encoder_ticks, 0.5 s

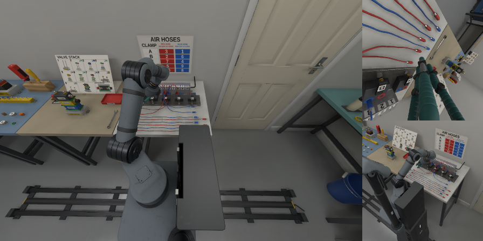R joints 48 57 41 85 13 87 50, 243 -512 953, 62 5 -78, 22 95 24, 22. Torso joints 720. Base. Head -89 52. Camera -60 94 1547, 1 -62 -79, -100 -1 0
2592,2693,2511,3019,2196,3032,2620,22,720,0,0,2048,1031,2640

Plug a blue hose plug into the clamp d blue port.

2518,2743,2581,3091,2325,2944,2627,22,720,0,0,2048,1032,2640
